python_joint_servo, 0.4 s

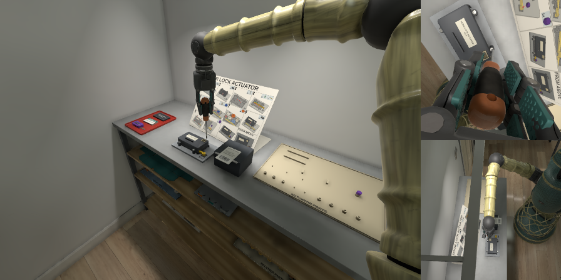R joints 136 22 45 84 -45 -77 41, 811 -113 196, 1 -1 -100, -2 -100 1, 30. Torso joints 482. Base. Camera 138 -16 490, 82 -14 -55, -17 -98 0
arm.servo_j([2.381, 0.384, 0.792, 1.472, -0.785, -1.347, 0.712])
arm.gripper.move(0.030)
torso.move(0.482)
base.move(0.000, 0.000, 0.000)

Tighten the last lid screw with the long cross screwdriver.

arm.servo_j([2.293, 0.457, 0.955, 1.476, -0.916, -1.432, -0.106])
arm.gripper.move(0.000)
